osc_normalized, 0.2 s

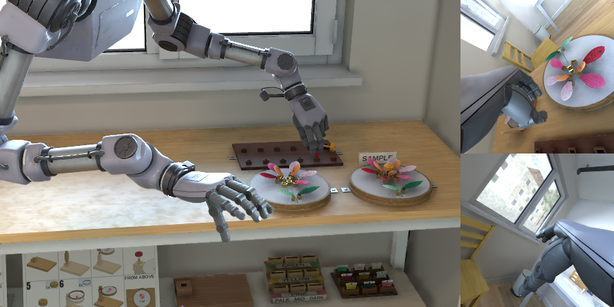R 406 -235 252, 67 -20 -71, 67 -25 70, 96, tips 15 -12 123, 26 105 124, 5 106 125, -16 106 122, -40 102 103. L 420 509 98, 19 15 -97, -62 79 0, 33, tips 15 -23 124, 23 -71 125, 5 -71 125, -11 -40 66, -27 -38 59. Base. Camera 669 -1424 930, -22 89 -41, 97 25 2

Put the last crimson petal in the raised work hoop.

[0.000, 0.000, 0.000, 0.000, 0.000, 0.000, -1.00, 0.000, 0.000, 0.000, 0.000, 0.000, 0.000, 0.000, 0.000, 0.000, 0.000, 0.000, 0.000, 0.000, 0.000, 0.000, 0.001, 0.126, 0.002, -0.032, 0.029, 0.349, 0.32, 0.000, 0.000, 0.000, 0.000, 0.000, 0.000, 0.000, 0.000, 0.000, 0.000, 0.000, 0.000, 0.000, 0.000, 0.000, 0.000, 0.000, 0.000]
